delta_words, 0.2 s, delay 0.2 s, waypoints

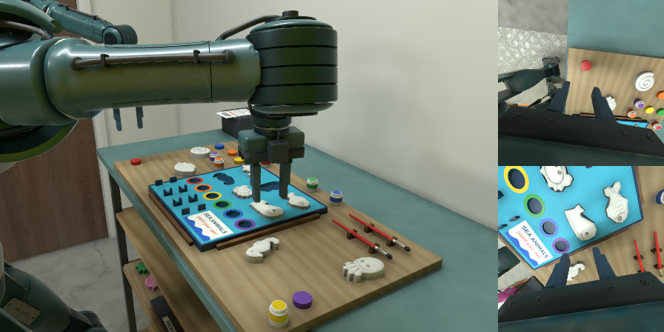R 42 336 696, 0 100 0, 96 -1 29, 42. L -301 297 1009, 0 100 0, 91 0 41, 41. Base. Camera 431, 0 38 93, 100 -1 0

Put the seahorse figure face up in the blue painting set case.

R left 15 down 11 near 78 cw 33 tipleft 1 open 1 L near 1 ccw 1 B500500500
